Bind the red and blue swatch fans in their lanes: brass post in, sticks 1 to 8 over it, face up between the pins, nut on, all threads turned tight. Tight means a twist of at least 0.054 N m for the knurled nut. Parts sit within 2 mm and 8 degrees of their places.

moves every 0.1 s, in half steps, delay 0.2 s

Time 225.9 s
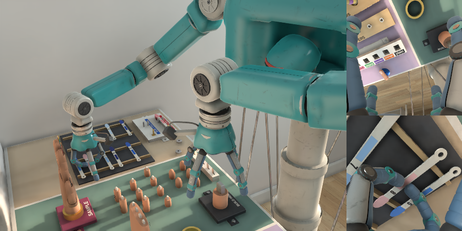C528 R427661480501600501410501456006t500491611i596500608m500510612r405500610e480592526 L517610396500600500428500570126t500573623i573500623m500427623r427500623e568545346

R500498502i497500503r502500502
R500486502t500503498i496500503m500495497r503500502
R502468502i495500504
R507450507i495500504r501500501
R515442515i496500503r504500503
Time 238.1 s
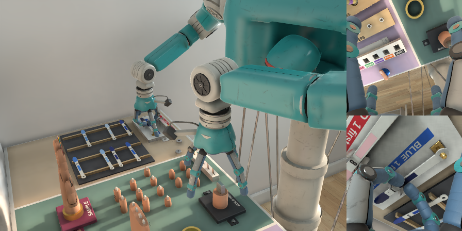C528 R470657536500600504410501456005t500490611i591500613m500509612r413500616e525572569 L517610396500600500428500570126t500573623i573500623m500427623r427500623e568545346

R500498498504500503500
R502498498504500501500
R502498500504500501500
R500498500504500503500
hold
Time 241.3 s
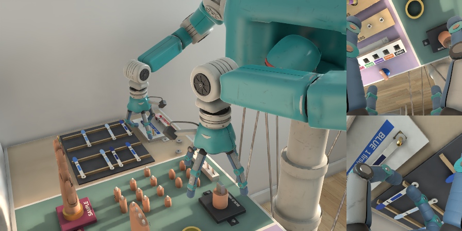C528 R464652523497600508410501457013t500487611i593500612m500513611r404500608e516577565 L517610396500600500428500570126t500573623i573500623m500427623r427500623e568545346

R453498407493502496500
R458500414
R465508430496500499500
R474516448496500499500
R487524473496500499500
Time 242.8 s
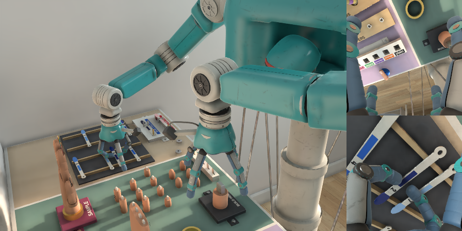C528 R447660490501600501409501458013t500487611i593500612m500513611r404500609e495593542 L517610396500600500428500570126t500573623i573500623m500427623r427500623e568545346

R500498500
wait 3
Rt500505500m500495500
hold
Rt500505500m500495500
Rt500505500m500495500
Rt500502498i503500497m500497498
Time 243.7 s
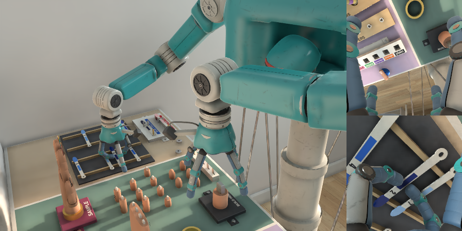C528 R447661490501600501409501458007t500490612i593500612m500510611r404500609e495593542 L517610396500600500428500570126t500573623i573500623m500427623r427500623e568545346

R502500500498500498500i501500499r502500502
R500492500i499500500m500496496r504500503
R500478500500500500500m500497497r504500503
R503462507i499500500r503500503
R509448516r505500503
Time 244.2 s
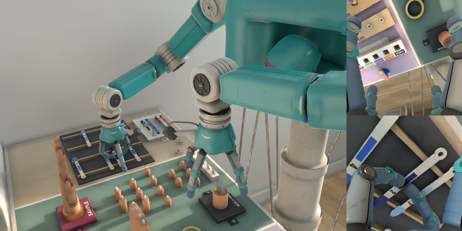C528 R447660490502600500409502458005t500491611i591500613m500509611r405500610e495593542 L517610396501600500428500570126t500573623i573500623m500427623r427500623e568545346

R519452538502500500500
R533474568
R546490587502498500500r502500502
R551496594
R549498593e574464558
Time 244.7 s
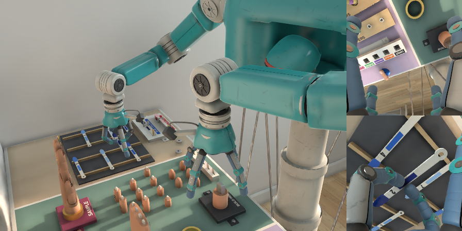C528 R451650498501600502409502458005t500491611i587500616m500509611r412500615e498586551 L516610396501600500428500570126t500573623i573500623m500427623r427500623e568545346

R547500593502500502500
R545500589
R541498580502498500500r499500499
R533500568502498500500
R528506555502500500500
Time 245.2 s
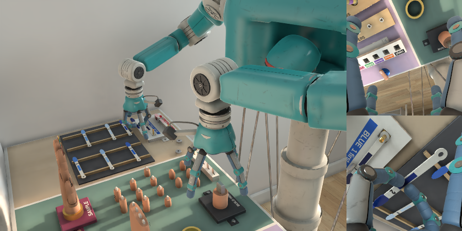C528 R465650525500600503410501457005t500491611i587500616m500509611r413500616e521574568 L517610396501600500428500570126t500573623i573500623m500427623r427500623e568545346

R519510536r501500500
R509514518
R503514507
R502506502
hold
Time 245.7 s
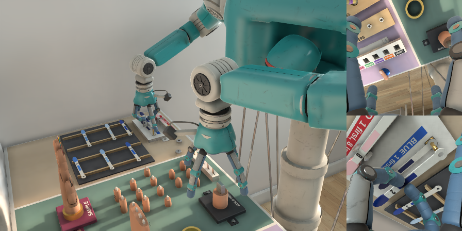C528 R470652536500600503410501457005t500491611i587500616m500509611r414500616e526571570 L517610396500600500428500570126t500573623i573500623m500427623r427500623e568545346

hold
R502500500502500500500
R502504500504500503500
R500506498
R500508498
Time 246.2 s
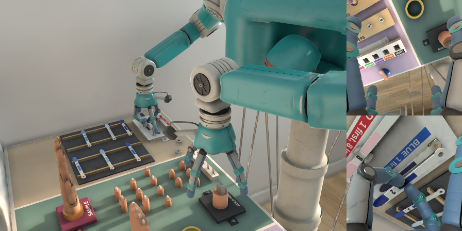C528 R471654536500600505410502457005t500491611i587500616m500509611r414500616e527571570 L517610396500600500428500570126t500573623i573500623m500427623r427500623e568545346

R500510500
R500510502
R500506502
R502504500
hold
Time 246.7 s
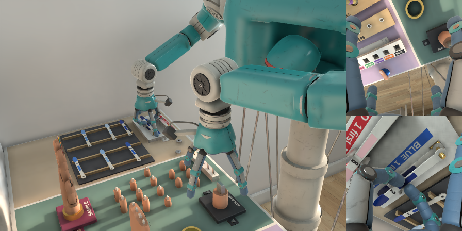C528 R471657536499600505410501457005t500491611i587500616m500509611r414500616e527573569 L517610396500600500428500570126t500573623i573500623m500427623r427500623e568545346

hold
hold
R500504500502500500500
R500510500504500501500
R500510500504500501500
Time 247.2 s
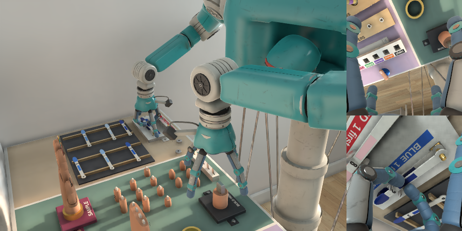C528 R471657536499600505410501457005t500491611i587500616m500509611r414500616e527573569 L517610396500600500428500570126t500573623i573500623m500427623r427500623e568545346

R502508500504500503500
R502504500
hold
hold
hold
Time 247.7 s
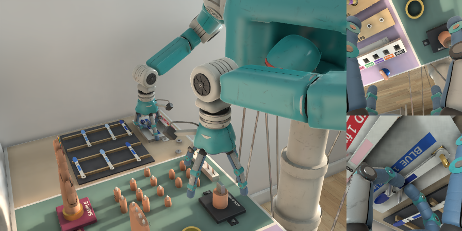C528 R471660536497600508410501457005t500491611i587500616m500510611r414500616e527575568 L517610396500600500428500570126t500573623i573500623m500427623r427500623e568545346

hold
Rt500501499i501500500m500499499
Rt500499500m500499500
Rt500498500m500502500
Rt500497500m500503500
Rt500497500
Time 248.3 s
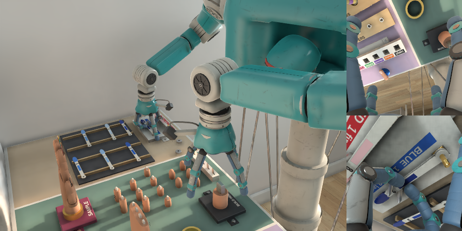C528 R471660536497600508410501457005t500491611i587500616m500510611r414500616e527575568 L517610396500600500428500570126t500573623i573500623m500427623r427500623e568545346

Ri504500497r495500497
Ri506500495r494500496
Rt500499500i507500494m500501500r493500495
R500488500i506500495r494500495
R498470502
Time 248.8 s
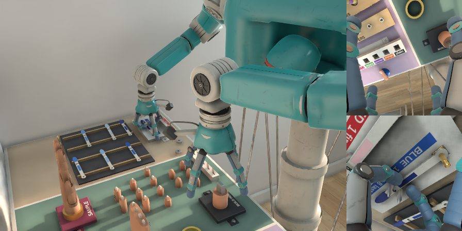C528 R471660536497600508410501457012t500487611i591500613m500512611r410500613e527575568 L517610396500600500428500570126t500573623i573500623m500427623r427500623e568545346

R481460502496500497500r497500497
R454462503495500497500
R434474505495502497500r499500499 L500498500
R424488503493502496500
R430502504
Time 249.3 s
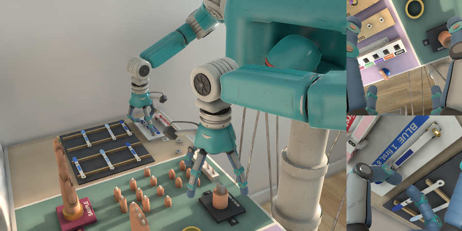C528 R464652537499600506410501457013t500487611i596500609m500513611r405500609e523572569 L517610396500600500428500570126t500573623i573500623m500427623r427500623e568545346

R446514503496502499500
R467522502496502499500
R485524501
R498518502498500500500
R502508500
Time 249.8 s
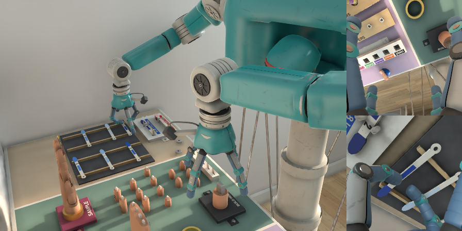C528 R450656537501600501409501458013t500487611i596500609m500513611r404500608e511575564 L517610396500600500428500570126t500573623i573500623m500427623r427500623e568545346

hold
hold
R500504500
R500512500502498500500
R500512500
R500508500
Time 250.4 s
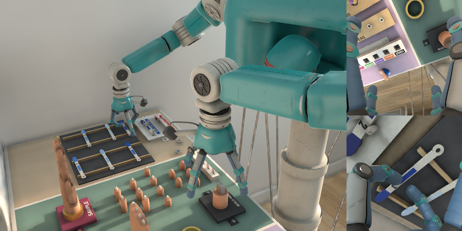C528 R450658537501600500409501458013t500487611i596500609m500513611r404500608e510577563 L517610396500600500428500570126t500573623i573500623m500427623r427500623e568545346

hold
hold
hold
Rt500505500m500495500
hold
Rt500505500
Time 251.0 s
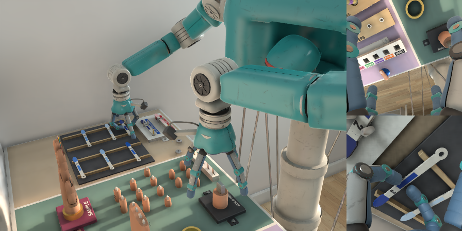C528 R449660537501600501409501458013t500487611i596500609m500513611r404500608e510578562 L517610396500600500428500570126t500573623i573500623m500427623r427500623e568545346

Rt500505500m500495500
Rt500501499m500499499
Rt500502498i498500501m500496497r501500501
R500492500i497500503r502500502
R500476500t500503498i495500504m500495497r503500503
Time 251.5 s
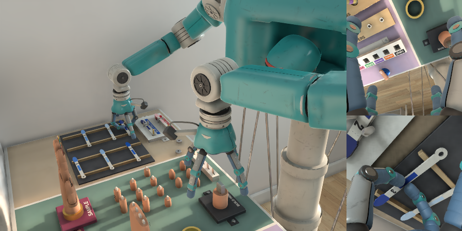C528 R450660537501600501409501458005t500491612i596500609m500510612r404500608e510578562 L517610396500600500428500570126t500573623i573500623m500427623r427500623e568545346

R510460502i495500504r503500503
R526448501502500500500r504500504
R549456500i496500503r505500504
R572476496502498500500
R580494496502498502500i497500502r502500501
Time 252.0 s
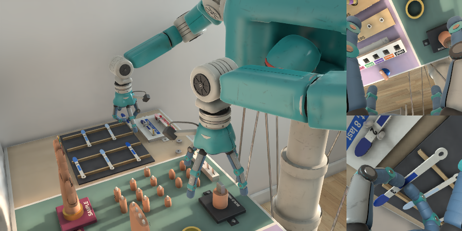C528 R453652537501600502409501458005t500491612i590500614m500509612r407500612e512574566 L517610396501600500428500570126t500573623i573500623m500427623r427500623e568545346

R570502498502498502500r502500501
R549510498502500500500r503500502
R525516499
R508514500
R502506500
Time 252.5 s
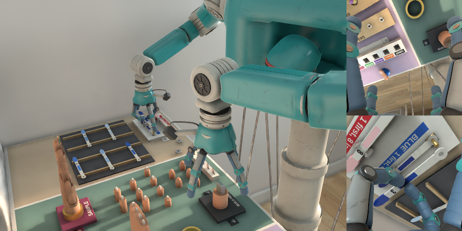C528 R470652536500600504410501457005t500491612i587500616m500509612r413500616e526570570 L517610396500600500428500570126t500573623i573500623m500427623r427500623e568545346

hold
hold
R502500500
R502502500502498500500
R502506500
R500508500
